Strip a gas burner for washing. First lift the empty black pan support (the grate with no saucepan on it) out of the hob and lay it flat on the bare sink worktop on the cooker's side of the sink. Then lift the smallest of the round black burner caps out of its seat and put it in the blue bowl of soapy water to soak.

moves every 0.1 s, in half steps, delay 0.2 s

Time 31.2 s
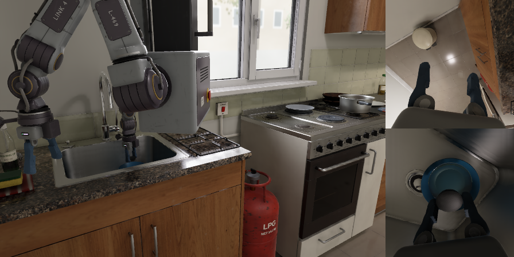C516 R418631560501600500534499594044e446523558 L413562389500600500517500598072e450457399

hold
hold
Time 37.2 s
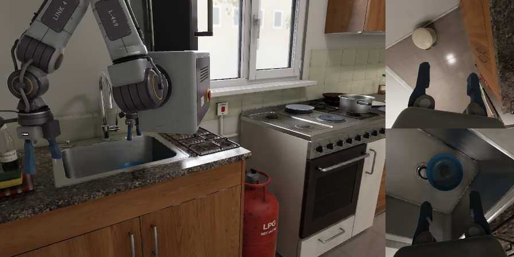C516 R423602564500600500535500594072e462502564 L413562389500600500517500598072e450457399

done
